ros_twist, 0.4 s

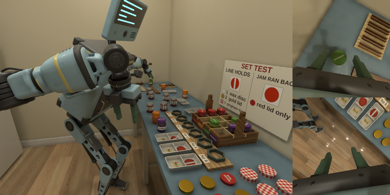R 406 -407 225, 2 19 -98, 99 -10 0, 55. L 70 918 98, 35 35 -87, 71 -71 0, 68. Base. Camera 631 -837 460, -32 89 -32, 94 33 -1

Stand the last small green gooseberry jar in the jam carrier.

right_twist: {linear: {x: 0.000, y: 0.000, z: 0.000}, angular: {x: 0.00, y: 0.00, z: 0.00}}
right_gripper: {position: 0.055}
left_twist: {linear: {x: -0.003, y: 0.005, z: -0.064}, angular: {x: 0.00, y: 0.00, z: 0.00}}
left_gripper: {position: 0.068}
cmd_vel: {linear: {x: 0.000, y: 0.000}, angular: {z: 0.000}}
